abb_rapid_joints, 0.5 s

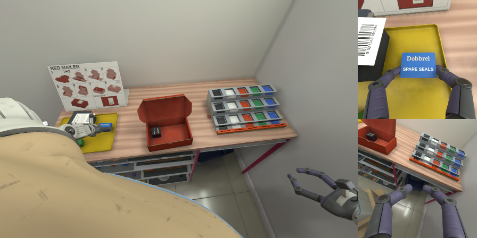R joints 2 54 -12 119 -48 -15 131, 395 -243 1128, 54 57 -62, 81 -55 20, 22, tips 0 -19 146, 0 19 147. L joints -26 48 1 64 -9 -11 160, 238 683 901, 49 35 -80, 58 -82 0, 69, tips 0 45 146, 0 -40 147. Torso joints 753. Base. Head 31 53. Camera 76 39 1615, 52 31 -80, 51 -86 0
T_ROB_R: MoveAbsJ [1.6,53.9,-11.8,118.9,-48.2,-14.5,130.8], vmax, fine, tool0;
T_ROB_R: g_MoveTo 21.8;
T_ROB_R: Set_thumb [0.0,-19.2,145.8];
T_ROB_R: Set_index [0.0,19.1,146.6];
T_ROB_L: MoveAbsJ [-25.9,48.1,1.2,63.6,-9.2,-10.7,159.8], vmax, fine, tool0;
T_ROB_L: g_MoveTo 68.8;
T_ROB_L: Set_thumb [0.0,45.1,146.0];
T_ROB_L: Set_index [0.0,-40.2,146.5];
Set_torso [753.5];
Set_base [0.0,0.0,0.0];
Set_head [30.7,52.7];

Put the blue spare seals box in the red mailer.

T_ROB_R: g_MoveTo 22.6;
T_ROB_R: Set_thumb [0.0,-19.3,145.8];
T_ROB_R: Set_index [0.0,19.8,146.7];
T_ROB_L: MoveAbsJ [-41.4,40.0,22.0,92.2,-18.4,-27.6,155.3], vmax, fine, tool0;
T_ROB_L: g_MoveTo 54.2;
T_ROB_L: Set_thumb [0.0,34.9,145.2];
T_ROB_L: Set_index [0.0,-24.1,144.6];
Set_base [0.1,-0.1,0.0];
